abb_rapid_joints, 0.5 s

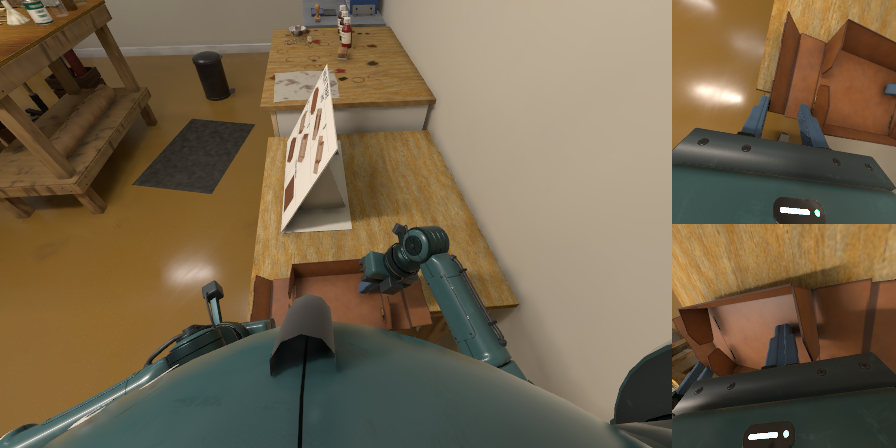R joints 5 7 -14 100 32 -90 18, 399 -95 15, 9 44 -89, 2 -90 -44, 0. L joints 5 42 -57 131 2 -78 70, 312 130 49, 49 -11 -87, 1 -99 13, 41. Torso joints 463. Base. Head -5 50. Camera 102 -5 606, 64 -5 -77, -8 -100 0
T_ROB_R: MoveAbsJ [4.9,7.0,-13.9,100.0,31.9,-90.4,18.3], vmax, fine, tool0;
T_ROB_R: g_MoveTo 0.0;
T_ROB_L: MoveAbsJ [5.0,41.6,-57.0,130.5,1.8,-77.9,70.0], vmax, fine, tool0;
T_ROB_L: g_MoveTo 41.2;
Set_torso [462.7];
Set_base [0.0,0.0,0.0];
Set_head [-4.7,50.4];

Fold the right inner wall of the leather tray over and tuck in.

T_ROB_R: MoveAbsJ [4.7,6.9,-14.3,98.3,30.9,-88.9,17.8], vmax, fine, tool0;
T_ROB_R: g_MoveTo 0.5;
T_ROB_L: MoveAbsJ [6.3,42.4,-56.3,130.8,3.4,-79.2,68.3], vmax, fine, tool0;
T_ROB_L: g_MoveTo 30.0;
Set_torso [461.5];
Set_base [-0.2,0.0,0.0];
